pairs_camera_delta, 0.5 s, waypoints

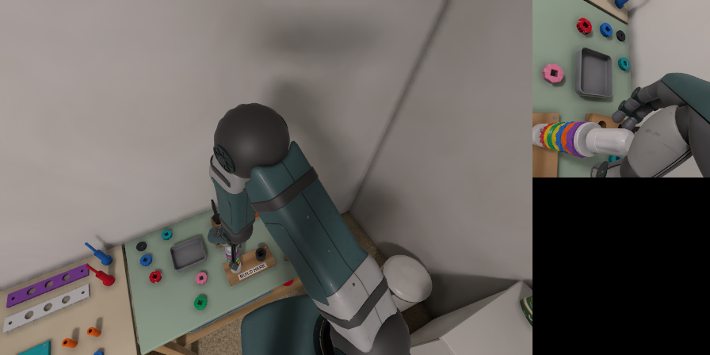R -121 217 864, 28 44 85, -92 -14 37, 50, tips 16 14 125, 24 79 126, 6 79 125. Base. Camera 1055, 0 -63 -78

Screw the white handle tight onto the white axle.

position x=+0 y=+4 z=+0 rotation rx=+8.2 ry=-19.2 rz=-64.8 grip=+1 thumb thumb_x=+0 thumb_y=+0 thumb_z=+0 index index_x=+0 index_y=+0 index_z=+0 middle middle_x=+0 middle_y=+1 middle_z=+0 | base forward=+0 left=+0 turn_left=+0.0
